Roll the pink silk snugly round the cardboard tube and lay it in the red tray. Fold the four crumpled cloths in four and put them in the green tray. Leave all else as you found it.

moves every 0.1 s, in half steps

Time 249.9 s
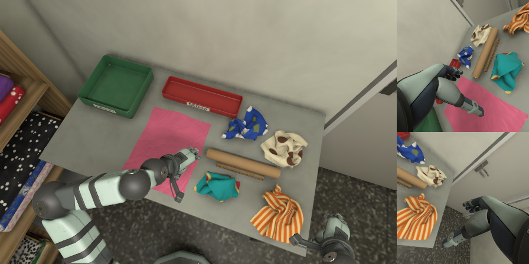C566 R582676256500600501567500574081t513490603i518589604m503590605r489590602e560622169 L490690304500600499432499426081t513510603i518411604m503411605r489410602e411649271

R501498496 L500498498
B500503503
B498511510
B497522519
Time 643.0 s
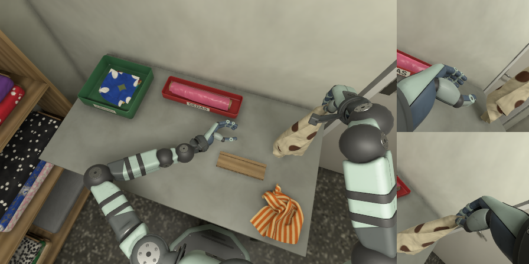C566 R586640333505598517525482595000t512537603i517546605m503545604r489542602e583623239 L533700340599509491491500400038t513486604i518435605m503436605r489435602e418690294

hold
hold
hold
hold
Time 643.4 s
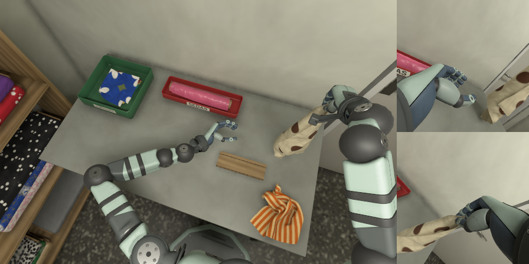C566 R586640333505598517525482595000t512537603i517546605m503545604r489542602e583623239 L533700340599509491491500400038t513486604i518435605m503436605r489435602e418690294

hold
hold
hold
hold
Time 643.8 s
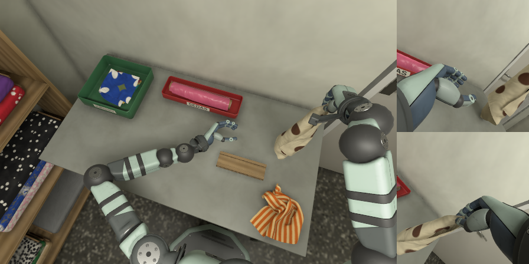C566 R586640333505598517525482595000t512537603i517546605m503545604r489542602e583623239 L533700340599509491491500400038t513486604i518435605m503436605r489435602e418690294

hold
hold
L513498491500498500500i500501500r500501500
L527500484500496502500t500499500m500501500
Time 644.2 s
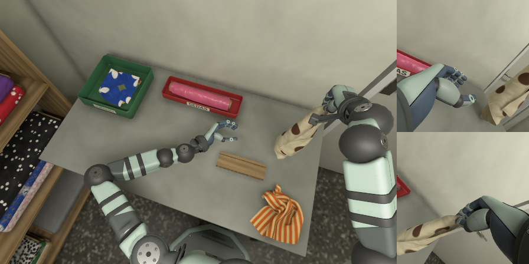C566 R586640333505598517525482595000t512537603i517546605m503545604r489542602e583623239 L533700340599509491491500400038t513486604i518435605m503436605r489435602e419690295

L542502480501496504500t500496500i500502500e531514523
Re500504506 L556502475501496504500t500499500i500501500m500501500r500501500e542514529
L559504472500494502500t500498500i500501500m500501500r500502500
L558502474501494502500t500494499i500504499m500502499r500503500
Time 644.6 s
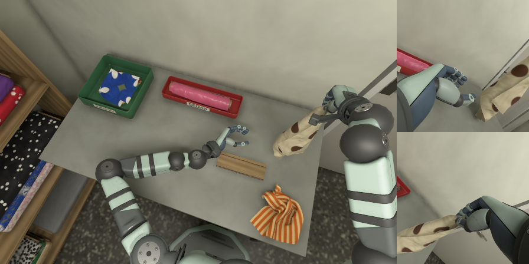C566 R586640333505598517525482595000t512537603i517546605m503545604r489542602e583623240 L545701335599511495495499400034t513484604i518437605m503437605r490436602e427693301

L556502473501494504500t500500501i500501500m500501500r500502500
L557502471499494504500t500496500i500503500m500502500
L559502472500494502500t500501501i500500501m500500501r500501500
L558504474501496502500t500501500m500501500
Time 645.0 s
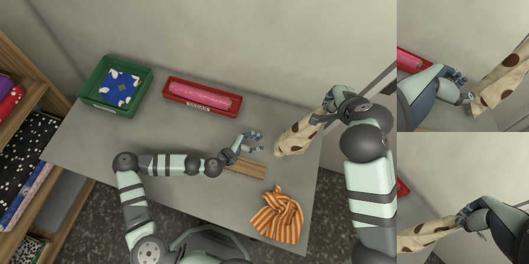C566 R586640333505598517525482595000t512537603i517546605m503545604r489542602e583623240 L557702330599513500500500400029t513480605i518440605m503439605r490438602e440694307

L554504477e558516517
L547502479
L535502484
L521502489
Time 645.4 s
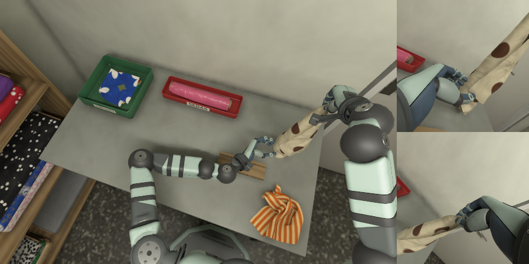C566 R587640333505598517525482595000t512537603i517546605m503545604r489542602e583623240 L568703326599514500500500400031t512482605i518439606m503439605r490439602e451696310

L510500494
hold
hold
hold
hold
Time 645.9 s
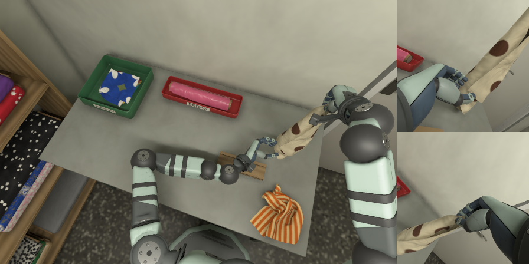C566 R586640333505598517525482595000t512537603i517546605m503545604r489542602e583623240 L569703325599514500500500400031t512482605i518439606m503439605r490439602e452696310

hold
hold
hold
hold
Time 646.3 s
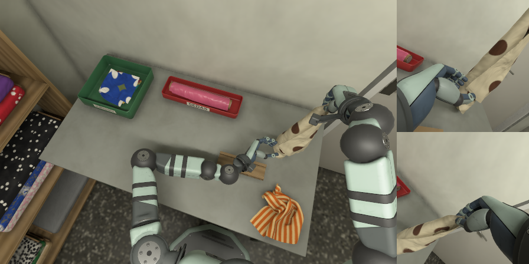C566 R587640333505598517525482595000t512537603i517546605m503545604r489542602e583623240 L569703325599514500500500400031t512482605i518439606m503439605r490439602e452696310

hold
hold
hold
hold
hold
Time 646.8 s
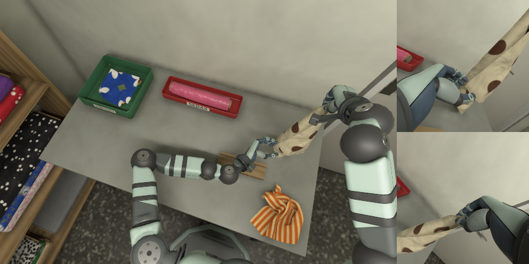C566 R586640333505598517525482595000t512537603i517546605m503545604r489542602e583623240 L569703325599514500500500400031t512482605i518439606m503439605r490439602e452696310

L500488498500498500500t500499500i500501500m500501500
L500476500500496498500i500502500r500501500
L500464500500494498500m500501500
L500454500500494498500t500498500m500501500r500501500
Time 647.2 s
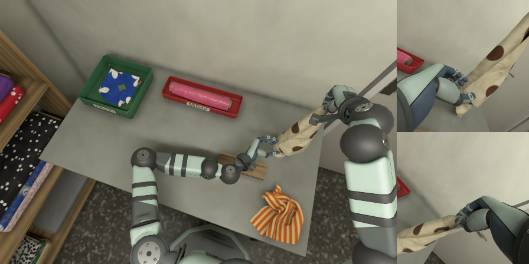C566 R586640333505598517525482595000t512537603i517546605m503545604r489542602e583623240 L569699326599513503503500400029t513481605i518441606m503440605r490440602e453694311

L500450500500494498500t500496499i500503499r500501500
L502450499500492498500t500499500i500501500m500501500r500501500
L506450500500492498500
L508450500500494498500m500501500r500501500
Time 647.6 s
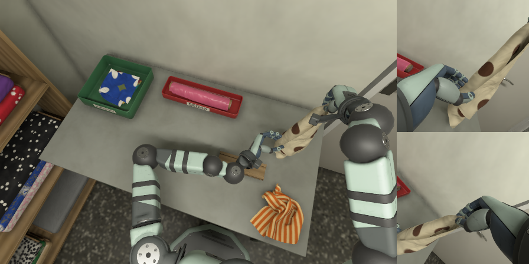C566 R586640333505598517525482595000t512537603i517546605m503545604r489542602e583623240 L569689326599512508508500400025t513479604i518442605m503441605r490441602e456689312

L511452499500494498500
L511452499500494498500
L511450499500494498500
L511450499500494498500t500499500
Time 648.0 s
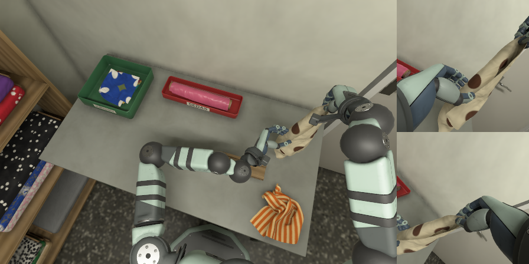C566 R587640333505598517525482595000t512537603i517546605m503545604r489542602e583623240 L572677327599510513513500401026t512480605i518442606m503442605r490441602e463686313

L511452497500494498500e542494498
L514454495500494498500
L517456496
L522456493500498500500
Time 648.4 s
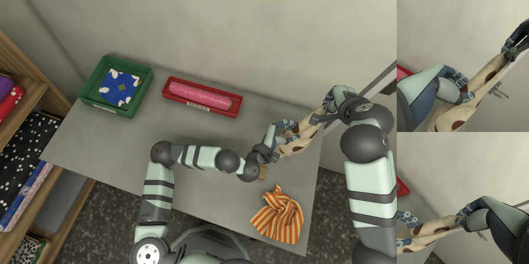C566 R587640333505598517525482595000t512537603i517546605m503545604r489542602e583623240 L575668327598509517517500401025t513479605i518442606m503442605r490441602e472683312

L527464490500498500500
L532470490
L534480488
L532488488
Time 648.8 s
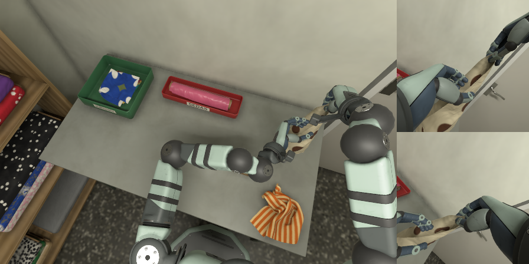C566 R587640332505598517525482595000t512537603i517546605m503545604r489542602e583623240 L582661325598509518518500402025t513479605i518442606m503442605r490441602e481679311

L524494488
L515498489
L508498494
L501498496
